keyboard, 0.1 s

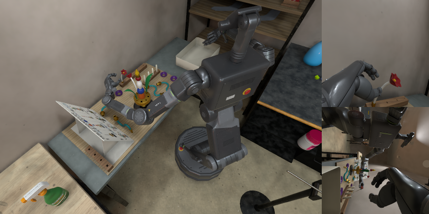R 303 795 1192, -90 40 -15, -4 -42 -91, 23, tips 15 28 125, 24 65 125, 6 65 125, -10 41 65, -21 39 59. L -359 874 924, 45 28 85, 69 49 -53, 28, tips 15 -25 125, 23 -68 125, 6 -68 125, -10 -40 66, -21 -39 60. Base. Camera 1876, -4 80 59, 100 4 0

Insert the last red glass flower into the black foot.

L> d1 r1 w1
